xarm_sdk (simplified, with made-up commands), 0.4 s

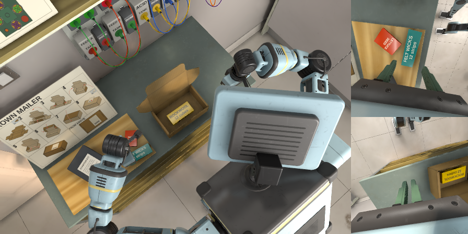R 454 -214 116, 0 18 -98, 4 98 18, 10. L 497 294 102, 0 0 -100, -99 13 0, 67. Base. Camera 219 204 1165, 26 -15 -95, -61 -79 -4
right.set_servo_cartesian([454.4, -214.3, 115.8, 169.6, -0.4, 177.8])
right.set_gripper_position(78)
left.set_servo_cartesian([496.9, 293.8, 101.7, -179.9, 0.0, -97.3])
left.set_gripper_position(517)
base.move(0.0, 0.0, 0.0)

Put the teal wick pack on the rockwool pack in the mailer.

right.set_servo_cartesian([454.7, -214.1, 115.7, 169.6, -0.4, 177.8])
left.set_servo_cartesian([497.4, 299.8, 69.5, -179.9, 0.0, -97.3])
left.set_gripper_position(494)
base.move(-0.1, 0.1, 0.0)
